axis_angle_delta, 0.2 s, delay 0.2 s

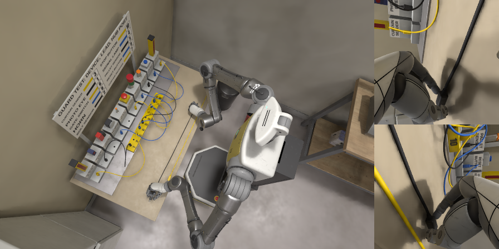R 411 -281 16, 2 -71 -70, 100 -2 4, 10, tips 16 32 134, 17 70 135, 7 47 80, -11 43 71. L 423 419 16, 4 70 -71, -100 2 -4, 12, tips 15 -31 135, 16 -71 135, 7 -47 80, -11 -44 71. Base. Camera 341 439 1580, 4 -34 -94, -91 -40 10

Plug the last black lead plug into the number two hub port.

right position: 0.0 0.0 0.0; gripper: 0.0; thumb: 0.1 1.0 -0.3; index: 0.1 -1.0 -0.3; middle: 0.0 0.0 -0.2; ring: 0.0 0.0 -0.2
left position: 0.0 0.0 0.0; gripper: 0.0; thumb: 0.2 -0.9 0.0; index: 0.1 0.8 0.0; middle: 0.0 0.0 0.0; ring: 0.0 0.0 0.0
base: 0.0 0.0 0.0
